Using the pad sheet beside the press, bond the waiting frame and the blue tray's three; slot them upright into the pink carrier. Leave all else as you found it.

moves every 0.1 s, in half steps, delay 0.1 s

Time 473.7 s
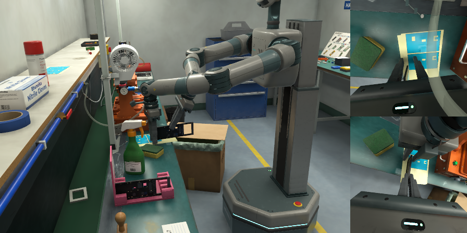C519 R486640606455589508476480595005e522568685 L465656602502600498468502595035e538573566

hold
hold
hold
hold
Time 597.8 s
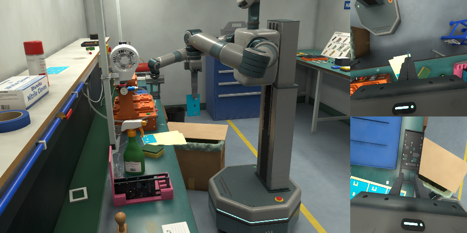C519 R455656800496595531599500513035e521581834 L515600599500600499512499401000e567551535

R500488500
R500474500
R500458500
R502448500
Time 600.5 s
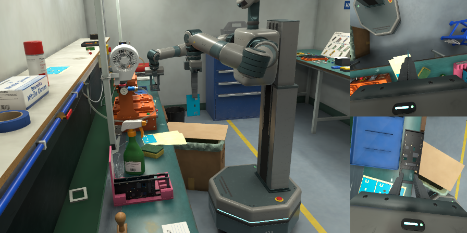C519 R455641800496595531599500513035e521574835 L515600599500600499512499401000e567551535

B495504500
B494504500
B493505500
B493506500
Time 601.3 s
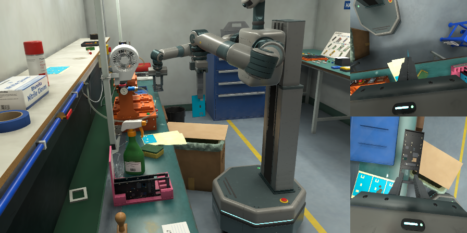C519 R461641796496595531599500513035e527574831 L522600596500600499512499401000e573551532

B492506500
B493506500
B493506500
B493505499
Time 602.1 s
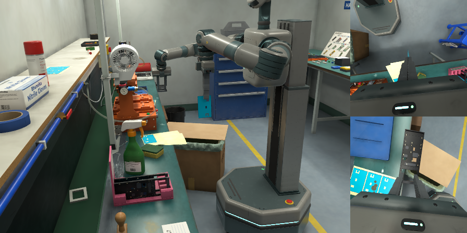C519 R467641792496595531599500512035e534574827 L528600592500600499512499401000e579551528

hold
hold
B499501500
B498502500
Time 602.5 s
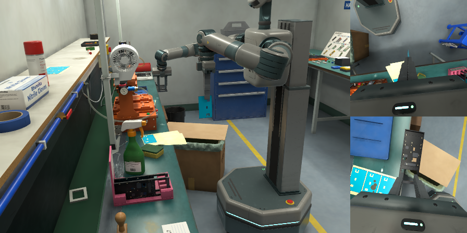C519 R468641792496595531599500513035e535574827 L529600591500600499512499401000e580551527

B496503499
B495504500
B494505500
B493505500
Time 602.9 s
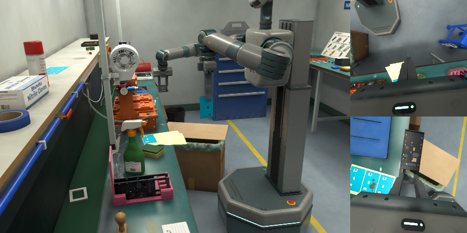C519 R470641791496595531599500513035e536574826 L530600590500600499512499401000e582551526

B493506500
B492506500
B492506500
B492506500
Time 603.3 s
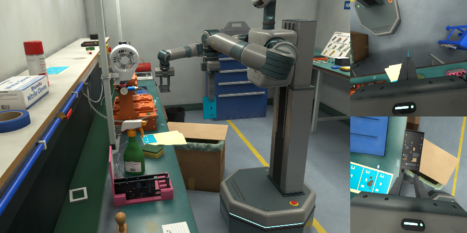C519 R473641789496595531599500512035e540574824 L534600588500600499512499401000e585551524

B493506500
B493506500
B493506500
B494505500
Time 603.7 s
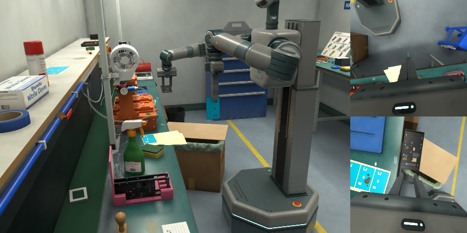C519 R477641786496595531599500512035e543574822 L537600586500600499512499401000e589551522

B495503500
B497502500
B498502500
hold
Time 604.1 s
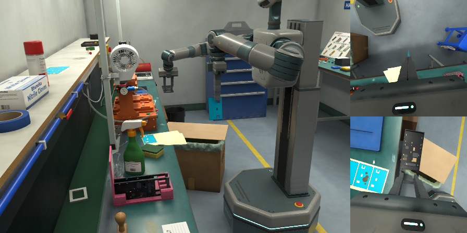C519 R479641785496595531599500512035e545574820 L539600585500600499512499401000e591551521

hold
hold
hold
hold
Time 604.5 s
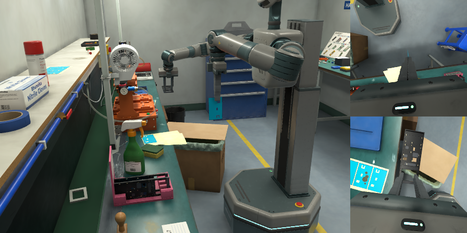C519 R479641785496595531599500512035e546574820 L539600585500600499512499401000e591551520

R511484489496500500500
R522468476492500499500
R541442457486500499500
R554422444480500497500
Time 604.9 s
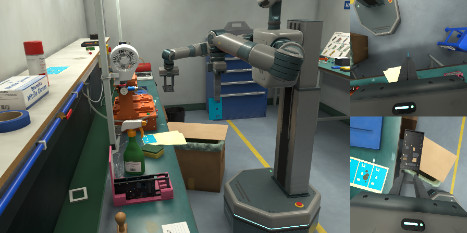C519 R481639783497596529599500513035e546574821 L539600585500600499512499401000e591551520

R566408431476500498500
R569402423472500496500
R567404419466500494500
R562408416459500493500 L500498502
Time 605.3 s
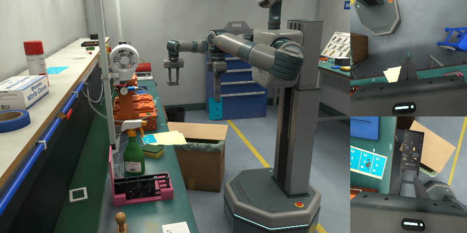C519 R490625772497599516599501513035e549570823 L539600585500600499512499401000e591551520

R552420416455500493500 L491498517
R543432419453500493500e517482515 L480496537
R533444424451500493500 L464492567
R523452428449500491500 L450490590
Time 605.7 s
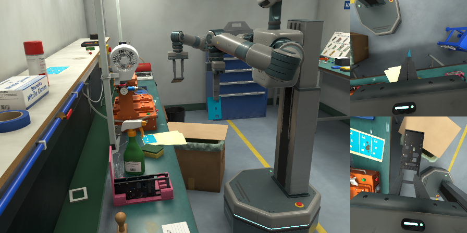C519 R498612759500600493599501513035e552566826 L538600588500600499512499401000e588551521

R515460431447500492500 L441488606
R510466435447500492500 L436488617e373484579
R508470437447500494500 L434486621e376482587
R504472438449500493500 L432486623e382480592
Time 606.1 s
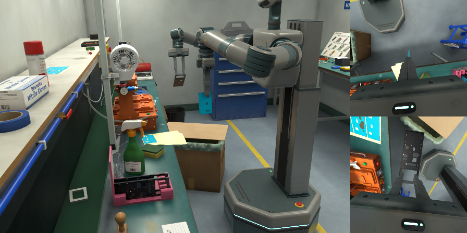C519 R500606748505594465599500513035e555566829 L528598604501600499512499401000e571549531

R502476438449502493500 L432486623502500502500e388482600
R500480436449502493500 L432488623e397482603
R500484434449502493500 L432488623
R497486432450500495500 L432486623
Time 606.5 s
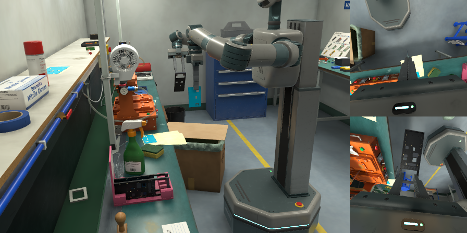C519 R500603738508580441599500512035e559569830 L517597624501600499512499401000e552545546

R497490430450500495500 L432486623
R495494426450500495500 L432486621
R493500422449500493500 L434488617
R490506418449500493500 L437488608
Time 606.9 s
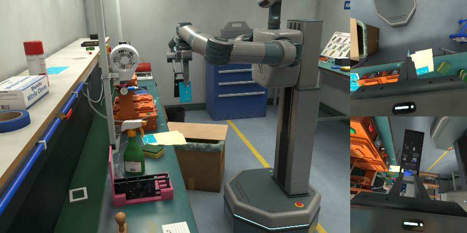C519 R499602727510561421599500513035e560574830 L506595644501600499512499401000e538543565

R488514415449500493500 L450490592
R486520411449502493500 L463492569e469490574
R486524407449502493500 L479494542
R486526405449502493500
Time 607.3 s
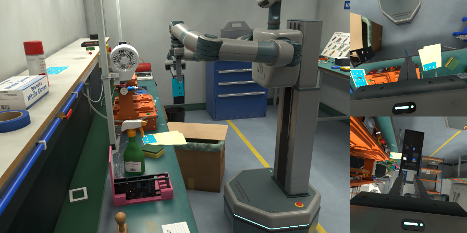C519 R497604714512536408599500513035e558585826 L497593658501600499512499401000e530542581

R486528405452500495500
R484526409452500495500 L500498500
R485524421458502495500
R488518435464502494500e497604422
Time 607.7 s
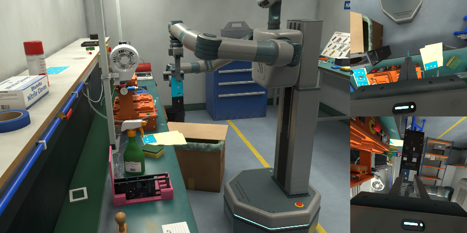C519 R494609699513510401599500513035e555602816 L497593660500600500512500401000e530541583

R493510458e502576442
R499504478488500499500e502546464
R501500492e501518484
R504500496498500500500e497506492
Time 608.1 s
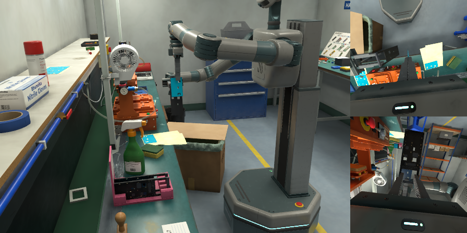C519 R492611693512497401599500512035e555616807 L496593660500600500512500401000e530541583

hold
hold
hold
hold
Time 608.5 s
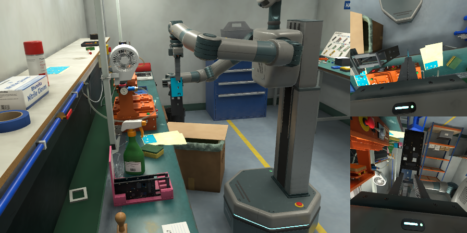C519 R493611692512496401599500512035e555616806 L496593660500600500512500401000e530541583

L504498496
R502496498
L504498496
hold
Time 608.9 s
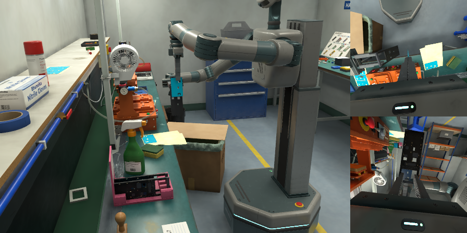C519 R493611692512496401599500512035e555616807 L497593660500600500512500401000e530541583

hold
hold
hold
hold
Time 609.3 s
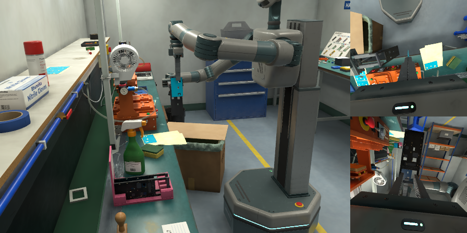C519 R493611692512496401599500512035e555616806 L497593660500600500512500401000e530541583

hold
hold
hold
hold
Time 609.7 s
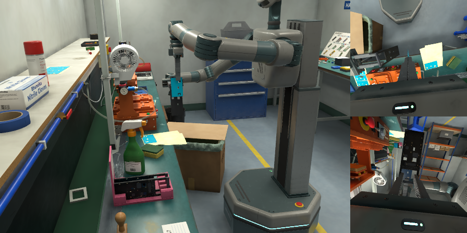C519 R493611692512496401599500512035e555616806 L497593660500600500512500401000e530541583

hold
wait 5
R503480490
R503460480
R500434470500502500500
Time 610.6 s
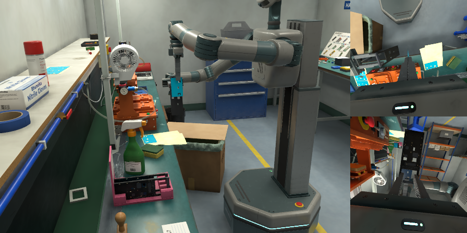C519 R493610692512496401599500512035e555616806 L497593660500600500512500401000e530541583

R499418462
R499406458500502498500
R501402454
R501406454
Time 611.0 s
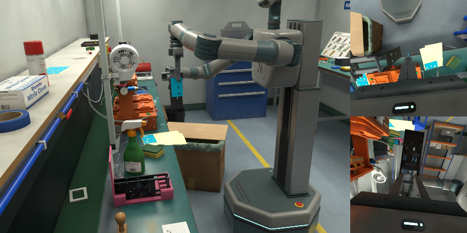C519 R492597686512496401599499512035e551612806 L497593660500600500512500401000e530541583

R501416452500502500500
R505436450
R507456449
R507474453
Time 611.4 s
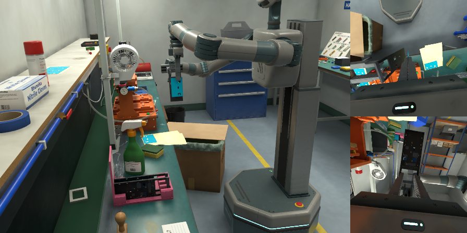C519 R492585678511496401599499511035e545607804 L497593660500600500512500401000e530541583

R505484462
R506490470
R504492476
R505494478
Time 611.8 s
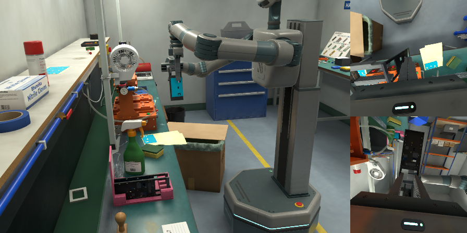C519 R493583672511496401599499511035e541607800 L497593660500600500512500401000e530541583

R506494478
R506494478
R505494480
R503496486
